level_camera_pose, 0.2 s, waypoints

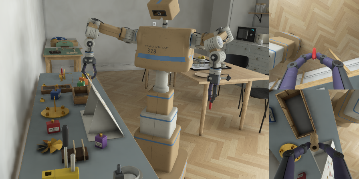R -298 449 1630, 0 100 0, 100 0 -8, 17, tips 0 -16 145, 0 17 146. L 436 449 1250, 0 100 0, 1 0 -100, 7, tips 0 12 146, 0 -11 147. Base. Camera 653, 1 31 95, 100 -3 0
R425612657500600500600500492017t500500500i500500500 L609612562500600500501500400007t500500500i500500500 B500500500

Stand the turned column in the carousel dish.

R425612658500600500600500492002t500518491i500471486 L609612563500600500501500400000t500483492i500526486 B505500497
